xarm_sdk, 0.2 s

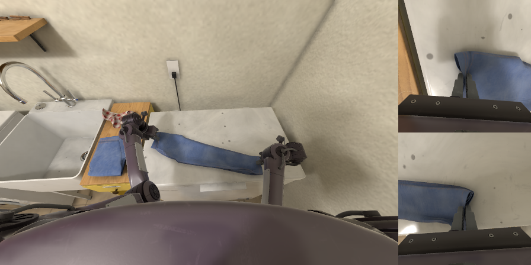R 380 -317 896, 17 23 -96, -12 -96 -26, 4. L 540 257 876, 10 -27 -96, -13 -96 26, 5. Base. Head 0 56. Camera 126 0 1562, 56 0 -83, 0 -100 0
right.set_servo_cartesian([380.4, -316.9, 896.1, -165.0, -7.5, -9.3])
right.set_gripper_position(34)
left.set_servo_cartesian([539.6, 256.7, 875.9, 164.8, -7.5, -5.4])
left.set_gripper_position(42)
base.move(0.0, 0.0, 0.0)
head.move(0.0, 56.0)

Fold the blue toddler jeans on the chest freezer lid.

right.set_servo_cartesian([380.4, -316.1, 906.5, -165.0, -7.6, -9.4])
right.set_gripper_position(30)
left.set_servo_cartesian([539.6, 259.6, 876.1, 164.8, -7.5, -5.3])
left.set_gripper_position(40)
base.move(-0.1, 0.0, 0.0)
